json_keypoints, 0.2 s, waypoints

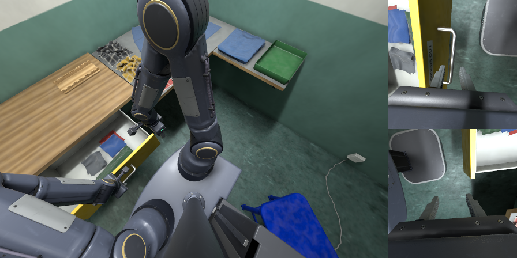R 303 -158 912, 0 0 -100, 99 -11 0, 60. L 335 151 774, 26 -2 -97, -96 8 -26, 32. Base. Head -55 66. Camera 7 -49 1532, 23 -33 -91, -82 -57 0
{"right": {"points": [302.8, -158.1, 1031.9, 262.9, -154.1, 911.9, 342.8, -162.7, 912.0]}, "left": {"points": [304.1, 153.1, 890.1, 309.9, 152.8, 767.5, 359.7, 148.7, 780.8]}, "base": [0.0, 0.0, 0.000], "head": [-0.959, 1.151]}

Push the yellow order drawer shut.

{"right": {"points": [302.8, -158.1, 1031.9, 262.7, -154.1, 912.0, 342.6, -162.7, 911.9]}, "left": {"points": [312.7, 152.2, 861.6, 318.5, 151.9, 739.0, 368.3, 147.9, 752.3]}, "base": [0.3, 0.0, 0.000], "head": [-0.957, 1.152]}
